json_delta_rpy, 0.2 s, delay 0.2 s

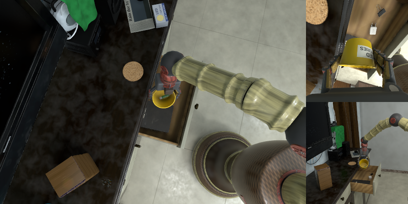R 312 -623 985, 15 13 -98, -92 38 -10, 94. Camera 447 -476 1890, -9 -16 -98, -87 49 0

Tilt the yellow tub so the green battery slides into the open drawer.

{"arm": {"position": {"x": -16.2, "y": -12.8, "z": -33.7}, "rotation": {"roll": -3.8, "pitch": 1.6, "yaw": 3.8}, "grip": 0.70}}
